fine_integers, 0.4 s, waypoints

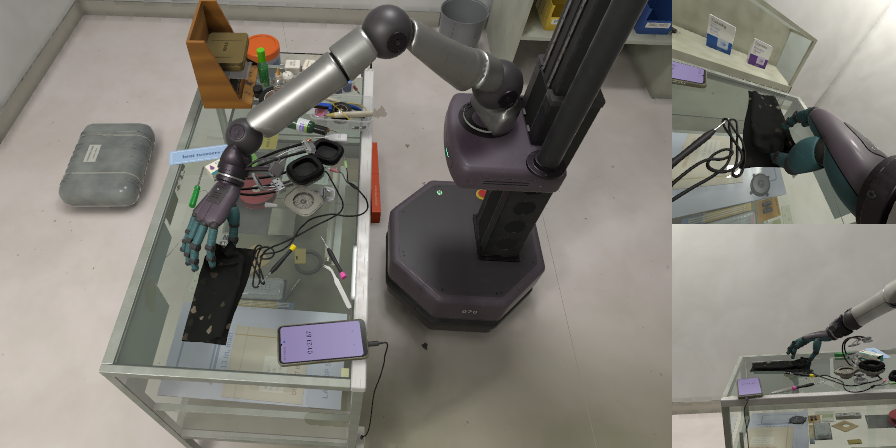R 649 427 771, -3 38 -92, 46 83 32, 58, tips 21 35 125, 21 93 126, 4 123 122, -14 121 116, -35 111 98. Camera 385 966 1631, 3 -58 -81, -100 -6 0
64877,42686,77125,-6989,-28808,-5574,5817,2095,3493,12476,2127,9288,12551,431,12332,12206,-1411,12064,11623,-3485,11100,9783

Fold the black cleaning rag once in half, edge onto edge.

64554,43101,78336,-2386,-30226,-5878,5797,2098,3481,12477,2133,9294,12549,434,12328,12211,-1417,12080,11615,-3513,11081,9794
